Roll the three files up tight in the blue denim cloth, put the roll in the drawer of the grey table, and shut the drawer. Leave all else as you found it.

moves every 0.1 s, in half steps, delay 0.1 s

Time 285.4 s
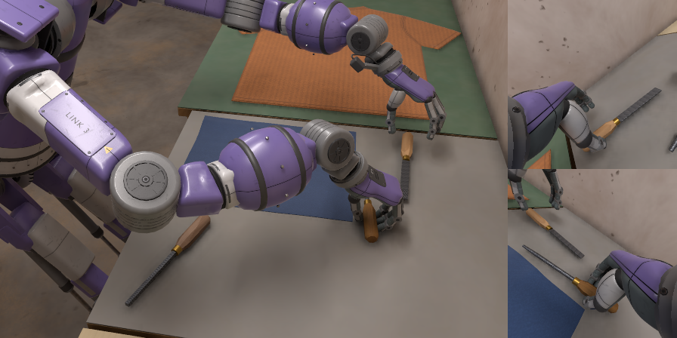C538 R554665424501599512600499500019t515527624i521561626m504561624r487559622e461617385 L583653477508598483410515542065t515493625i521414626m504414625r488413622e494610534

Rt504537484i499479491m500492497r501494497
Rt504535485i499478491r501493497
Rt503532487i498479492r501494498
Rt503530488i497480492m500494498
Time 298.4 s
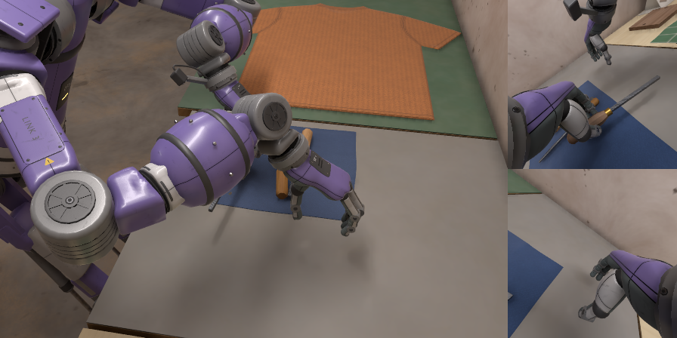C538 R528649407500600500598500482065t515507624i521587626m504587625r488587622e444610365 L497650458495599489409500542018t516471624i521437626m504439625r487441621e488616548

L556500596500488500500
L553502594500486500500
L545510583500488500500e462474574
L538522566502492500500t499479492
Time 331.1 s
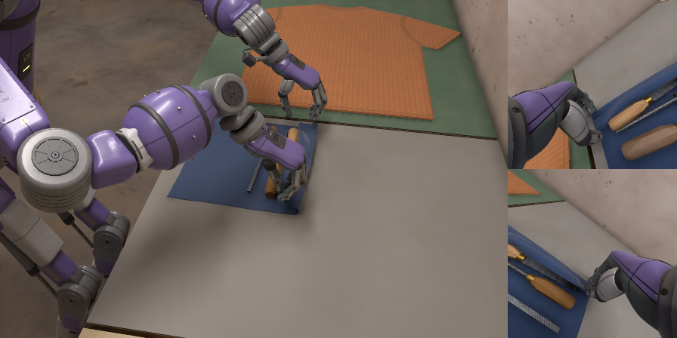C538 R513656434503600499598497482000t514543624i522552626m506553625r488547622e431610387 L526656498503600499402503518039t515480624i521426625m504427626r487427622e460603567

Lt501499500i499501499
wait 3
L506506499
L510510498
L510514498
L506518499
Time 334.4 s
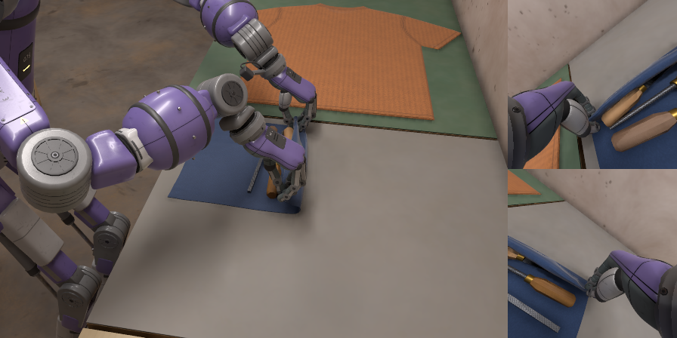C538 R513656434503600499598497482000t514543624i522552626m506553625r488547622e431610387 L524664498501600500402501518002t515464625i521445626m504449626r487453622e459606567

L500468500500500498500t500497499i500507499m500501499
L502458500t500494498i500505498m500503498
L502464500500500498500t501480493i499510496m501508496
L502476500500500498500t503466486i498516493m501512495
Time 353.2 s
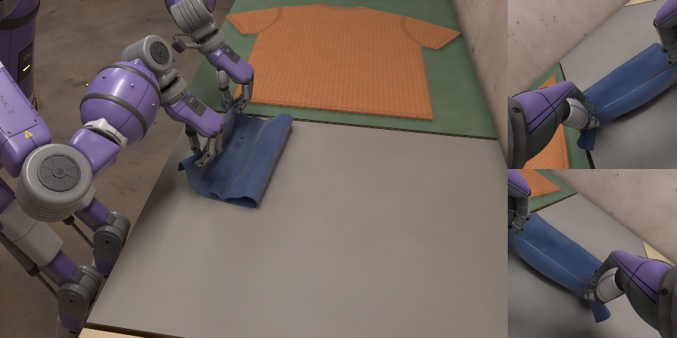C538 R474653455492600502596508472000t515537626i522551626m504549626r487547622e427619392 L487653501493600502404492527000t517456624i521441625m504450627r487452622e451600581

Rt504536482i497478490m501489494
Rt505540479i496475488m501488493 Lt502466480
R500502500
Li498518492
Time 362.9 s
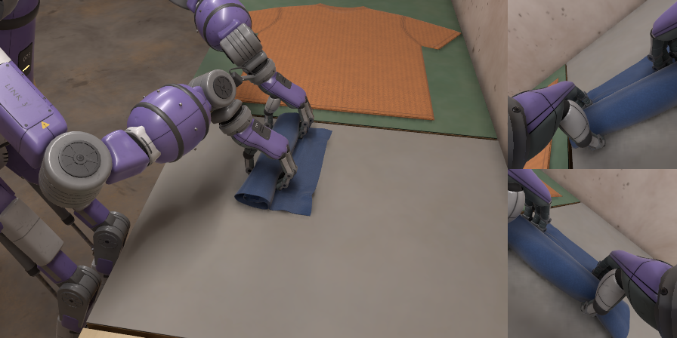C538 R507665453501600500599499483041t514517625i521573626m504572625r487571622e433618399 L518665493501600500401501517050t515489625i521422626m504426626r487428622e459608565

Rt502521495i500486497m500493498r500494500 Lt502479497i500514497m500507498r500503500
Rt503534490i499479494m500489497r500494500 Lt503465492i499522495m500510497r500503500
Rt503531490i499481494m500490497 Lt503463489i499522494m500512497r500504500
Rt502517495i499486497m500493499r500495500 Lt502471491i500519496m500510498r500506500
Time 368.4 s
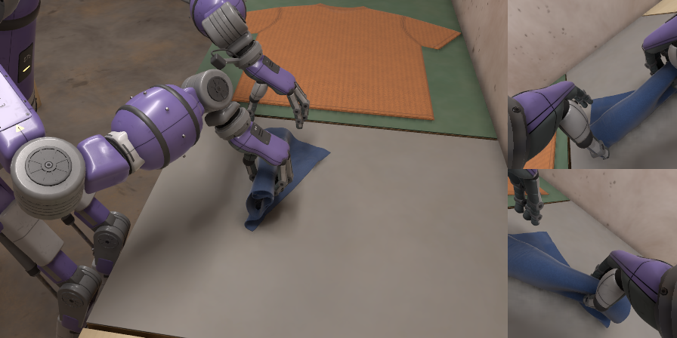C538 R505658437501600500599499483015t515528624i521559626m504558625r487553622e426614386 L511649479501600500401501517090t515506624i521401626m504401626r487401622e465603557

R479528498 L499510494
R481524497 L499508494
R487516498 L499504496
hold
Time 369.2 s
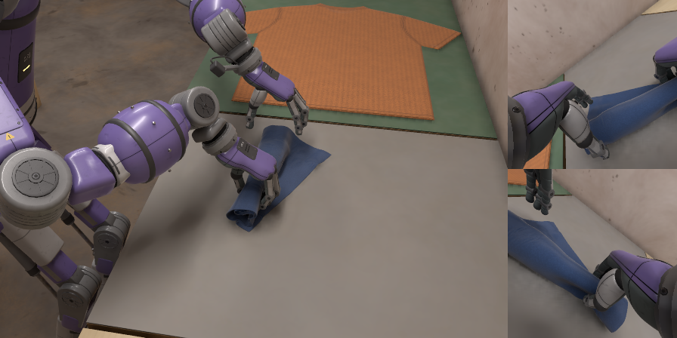C538 R500664436501600500599499483015t515528624i521559625m504558625r487554622e423616385 L510651478501600500401501517090t515506624i521401626m504401626r487401622e465604556

L497522494
L494544489
L494554491
L497548496
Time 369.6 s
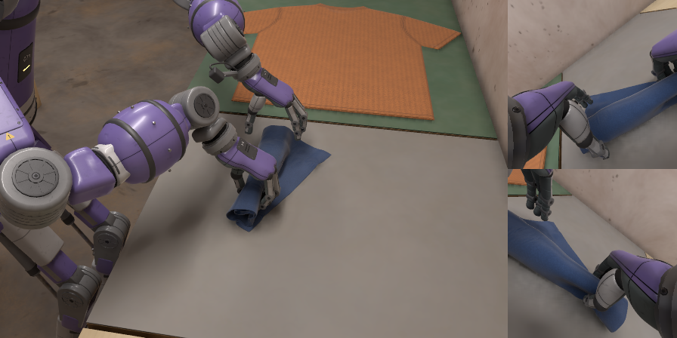C538 R500664436501600500599499483015t515528624i521559625m504558625r487554622e423616385 L510657477501600500401501517090t515506624i521401626m504401626r487401622e464608554

L498544498e493514497
L500538500e495510497
L500522500
L500508500
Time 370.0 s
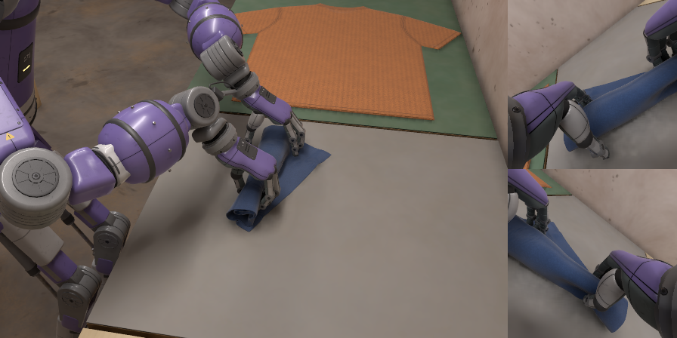C538 R500664436501600500599499483015t515528624i521559625m504558625r487554622e423616385 L510665476501600500401501517090t515506624i521401626m504401625r487401622e463610554

hold
hold
L498504500t500494500i500505500m500506500r500504500
L498502500t500488500i500511500m500511500r500510500
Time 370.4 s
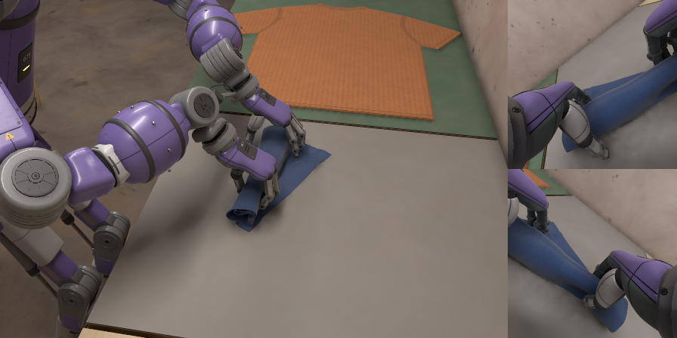C538 R500664436501600500599499483015t515529624i521559625m504558625r487554622e423616385 L510665476502600500401502517088t515504624i521402626m504401625r487402622e463610554

Lt500488500i500511500m500512500r500511500
Lt500487500i500511500m500512500r500511500
Lt500487500i500511500m500512500r500511500
Lt500488500i500511500m500512500r500511500
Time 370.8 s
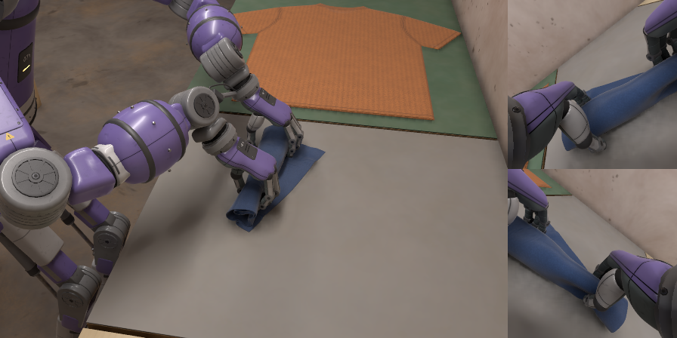C538 R500664436501600500599499483015t515529624i521559625m504558625r487554622e423616385 L509665476501600499401501517059t515490624i521416626m504416625r487417622e463610554

L500504502t500489500i500511500m500512500r500512500
Lt500489500i500512500m500512500r500512500
Lt500501500i500513500m500499500r500506499
Lt501487498i500508498m501504499
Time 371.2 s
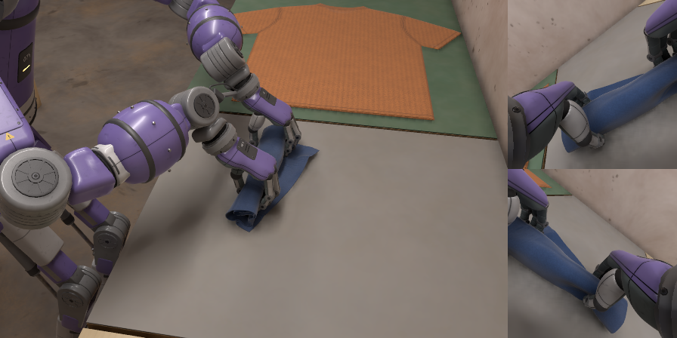C538 R500664436501600500599499483016t515527624i521559625m504558625r487555622e423616385 L510665476501600499401501517046t515487625i521427626m504425626r487430622e463610554

Lt502472494i500515496m501508498r500502500
Lt503460488i499521493m500513496
Lt503465488i499520494m500512497r500504500
Lt503472490i499518495m500509498r500505500
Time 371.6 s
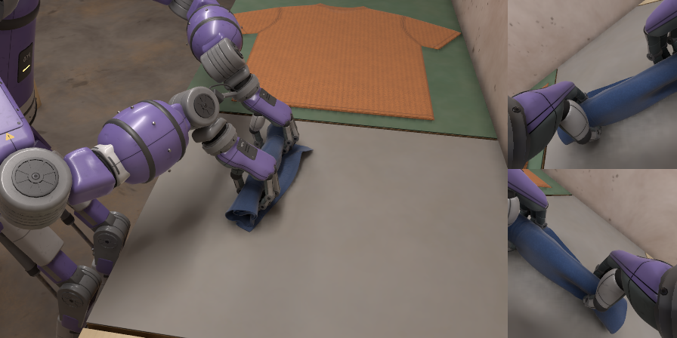C538 R500664436501600500599499483017t515527624i521559625m504558625r487555622e423616385 L509665476501600500401501517014t516466621i520438622m504435622r487432622e463610554

Li500515496m500506500r500505500
Lm500506500r500505500
Lt502480493i500514497r500505500
Lt502484495i500511498m500505500r500504500
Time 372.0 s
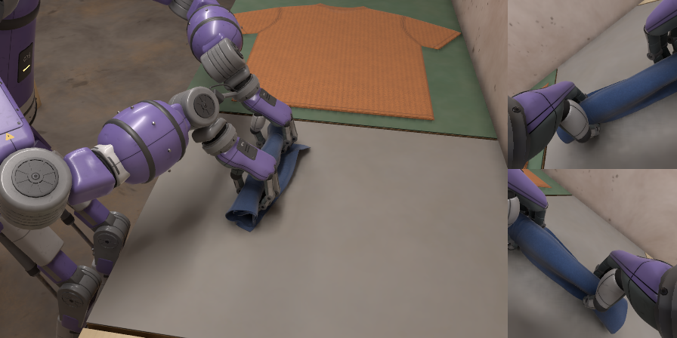C538 R500664436501600500599499483017t515527624i521559625m504558625r487555622e423616385 L510665476501600500401501517014t515467622i520439623m504438623r487438622e463610554

Lt501488497i500509499m500504500r500504500
Lt501491498i500507499m500503500r500504500
Lt501493499i500505500m500502501
Lt500495499i500504500m500501501r500503499
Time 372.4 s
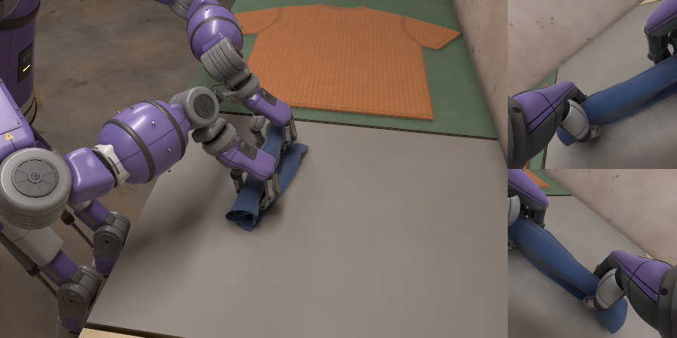C538 R500664436501600500599499483017t515526624i521558625m504558625r487555622e423616385 L510665476501600500401501517017t515471624i521440625m504439624r487442622e463610554

Lt500496500i500503500
hold
Lt500496499r500502500
Li500502499
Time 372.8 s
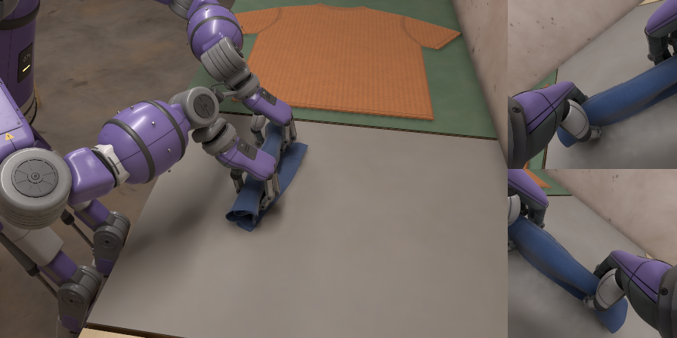C538 R500664436501600500599499483017t515526624i521559625m504558625r487555622e423616385 L510665476501600500401501517018t515472625i521440625m504439625r487444622e463610554

Lt500497499
Lt500497500i500502500
Li500502500
R502498500 L498502500
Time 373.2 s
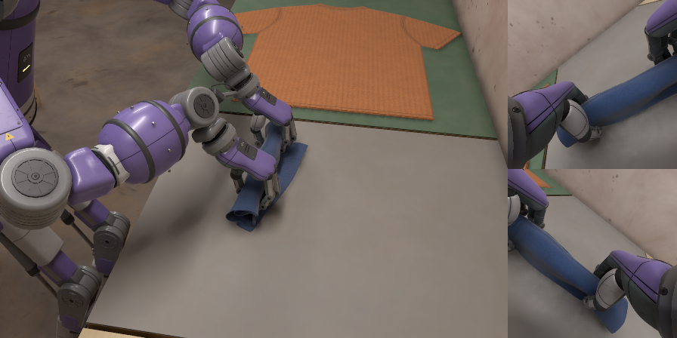C538 R500664436501600500599499483017t515527624i521559625m504558625r487555622e423616385 L510665476501600500401501517019t515473625i521440625m504439625r487444622e463610554

R502488500 L498492500i500501500
R502478500 L498478500
R502474500 L498468500500500498500m500501500
R502474500 L498466500i500503499
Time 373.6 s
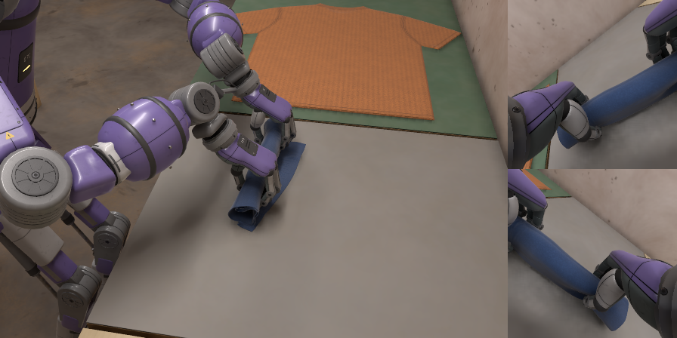C538 R501660436501600500599499483016t515527624i521558625m504558625r487554622e424615385 L509661477501600500401501517020t515474625i521439626m504439625r487445622e463609554

R502474500 L498468500r500501500
R502478500 L500470500
R500488500 L500482500
R500494500 L500492500
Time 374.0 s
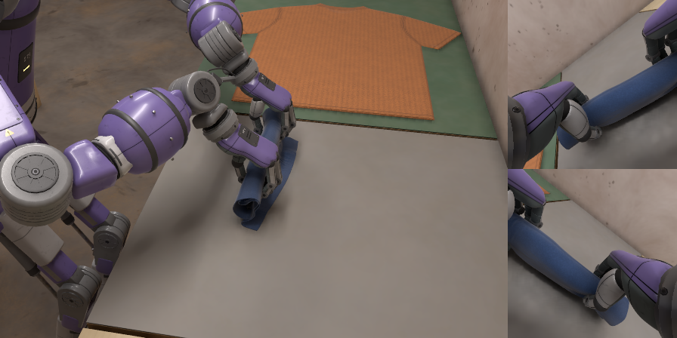C538 R501656436501600500599499483016t515528624i521558625m504558625r487554622e424613384 L509656477501600500401501517020t515474625i521439626m504439625r487445622e464607555

hold
hold
R505480503501500504500 L503480506500500502500
R508458509501500506500 L504458509501500506500e511474506
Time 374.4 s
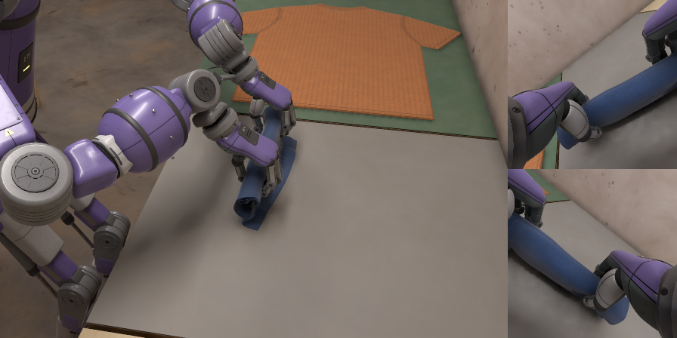C538 R501654436500600500599500483015t515528624i521558625m504558625r487554622e425613384 L509654477501600500401501517020t515474625i521439626m504439625r487445622e465606555

R508448511501500506500 L504446511501500506500e514466508
R506448511501500506500 L504448511501500508500
R506446513501500508500e530472509 L506446513501500508500
R508448513501500508500e530470509 L506446513501500508500
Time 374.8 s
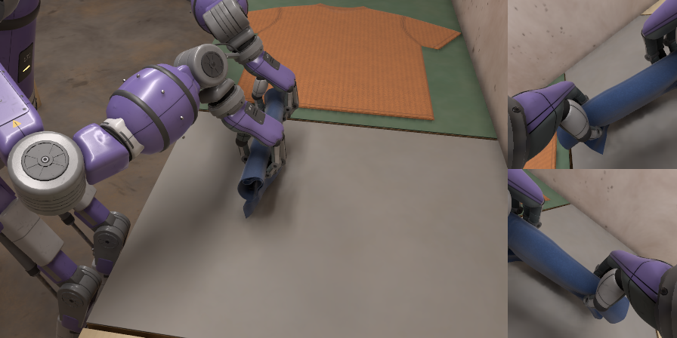C538 R503643438496600501598505483015t515528624i521558625m504558625r487554622e431608386 L510643480496600501401495517020t515474625i521439626m504439625r487445622e467600557

R508454511501500506500 L504452509501500506500
R505466507501500504500 L503466508501500504500
R503478504 L501480504
hold
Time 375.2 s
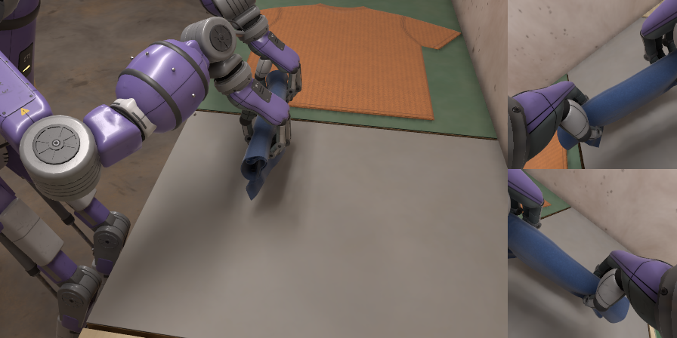C538 R504636440492600501598508483015t515528624i521558625m504558625r487554622e435604388 L511636481492600501402492517020t515474625i521439626m504439625r487446622e468596557

hold
hold
hold
hold
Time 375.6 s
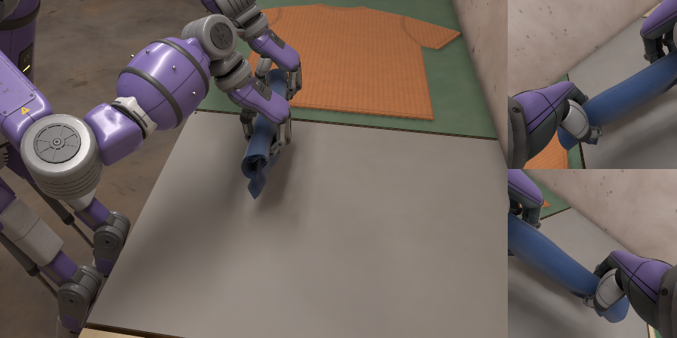C538 R504636440492600501598508483015t515528624i521558625m504558625r487554622e435604388 L511636481492600501402492517020t515474625i521439626m504439625r487446622e468596557

hold
hold
hold
hold
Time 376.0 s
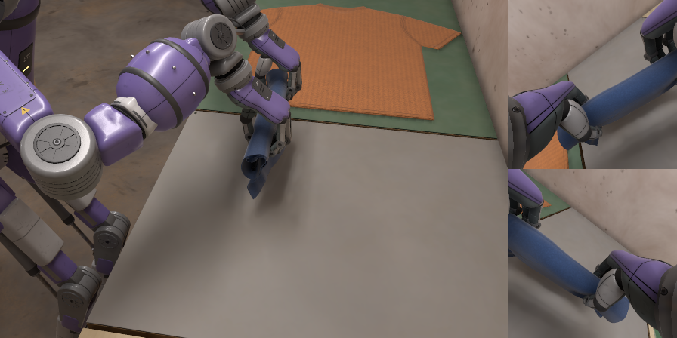C538 R504636440492600501598508483015t515528624i521558625m504558625r487554622e435604388 L511636481492600501402492517020t515474625i521439626m504439625r487446622e468596557

hold
hold
hold
hold
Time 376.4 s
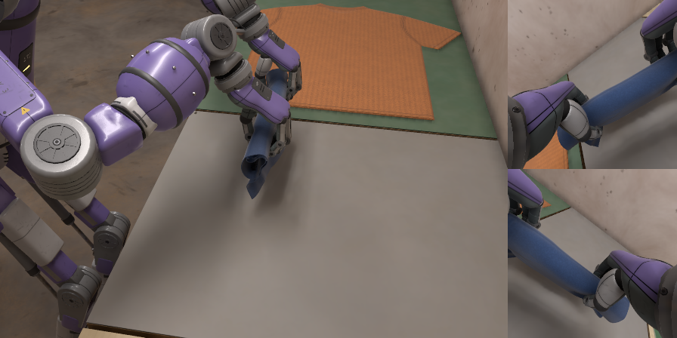C538 R504636440492600501598508483015t515528624i521558625m504558625r487554622e435604388 L511636481492600501402492517020t515474625i521439626m504439625r487446622e468596557

B499500500
B497499500
B496499500
B495499500
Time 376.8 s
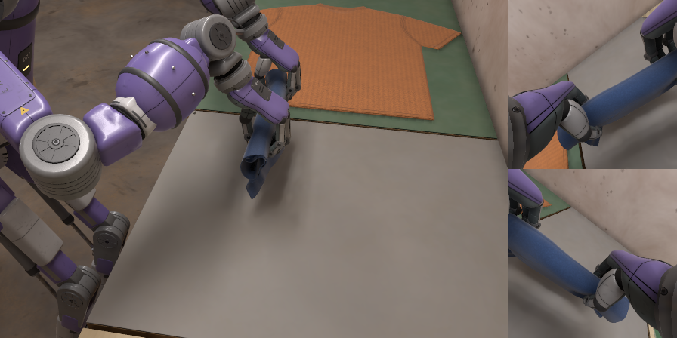C538 R503636440492600501598508483015t515528624i521558625m504558625r487554622e434604388 L510636481492600501402492517020t515474625i521439626m504439625r487446622e467596557

B493499500
B492498500
B491498500
B491498500
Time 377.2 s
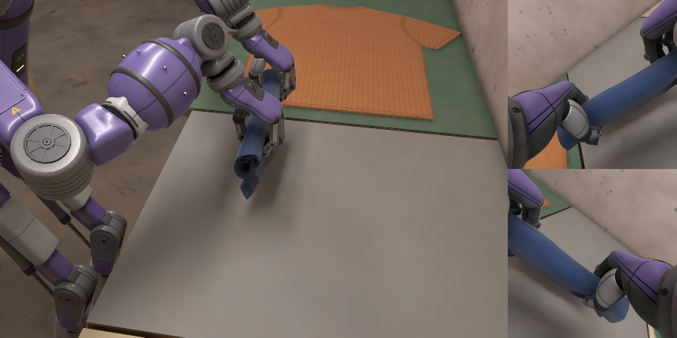C538 R500636440492600501598508483015t515528624i521558625m504558625r487554622e431604388 L506636481492600501402492517020t515474625i521439626m504439625r487446622e464596557

B490498501
B490498501
B489498500
B489498500
